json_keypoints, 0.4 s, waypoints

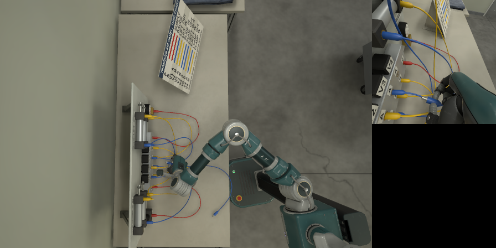R 572 -338 143, 44 5 -90, -50 -82 -29, 1, tips 18 35 106, 19 56 108, 7 45 63, -10 43 56, -20 38 54. Camera 467 -437 1320, -1 -7 -100, -98 18 0
{"arm": {"points": [518.3, -343.9, 250.9, 576.6, -329.6, 146.5, 566.4, -346.5, 140.5], "thumb": [18.0, 34.9, 106.1], "index": [18.8, 56.0, 107.7], "middle": [6.5, 45.0, 62.6], "ring": [-10.1, 43.3, 56.1], "little": [-20.3, 37.9, 53.5]}}

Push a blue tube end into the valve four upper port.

{"arm": {"points": [543.9, -413.8, 223.7, 598.2, -384.6, 120.2, 592.2, -403.1, 113.9], "thumb": [20.1, 55.6, 92.7], "index": [22.6, 36.1, 94.1], "middle": [6.5, 44.8, 63.3], "ring": [-10.2, 43.6, 55.5], "little": [-19.6, 37.9, 54.0]}}
